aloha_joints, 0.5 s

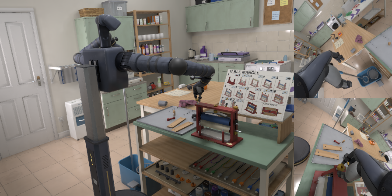R joints 58 85 -72 92 124 -62 -74, 438 -432 253, -1 1 -100, 38 92 0, 11, tips 16 28 124, 15 65 125, 7 45 63, -10 43 56, -22 42 51. L joints 75 83 -38 128 86 -94 42, 411 345 512, 0 1 -100, -100 0 0, 75, tips 15 -2 125, 24 -92 125, 6 -92 126, -10 -40 66, -21 -40 59. Torso joints 904. Base. Camera -815 -1355 701, 63 73 -26, 74 -67 -8
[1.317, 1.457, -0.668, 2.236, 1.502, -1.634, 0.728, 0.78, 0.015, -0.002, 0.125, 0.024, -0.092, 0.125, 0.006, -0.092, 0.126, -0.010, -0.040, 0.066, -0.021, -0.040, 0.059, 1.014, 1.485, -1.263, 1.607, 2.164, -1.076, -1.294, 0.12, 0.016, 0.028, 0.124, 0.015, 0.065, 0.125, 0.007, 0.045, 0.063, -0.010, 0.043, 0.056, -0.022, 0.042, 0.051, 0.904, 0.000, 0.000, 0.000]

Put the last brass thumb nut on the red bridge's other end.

[1.317, 1.456, -0.668, 2.236, 1.501, -1.634, 0.728, 0.78, 0.015, -0.002, 0.125, 0.024, -0.092, 0.125, 0.006, -0.092, 0.126, -0.010, -0.040, 0.066, -0.021, -0.040, 0.059, 0.993, 1.475, -1.272, 1.595, 2.169, -1.054, -1.315, 0.00, 0.017, 0.041, 0.121, 0.017, 0.053, 0.122, 0.007, 0.045, 0.063, -0.010, 0.043, 0.056, -0.021, 0.042, 0.051, 0.904, 0.000, 0.000, 0.000]
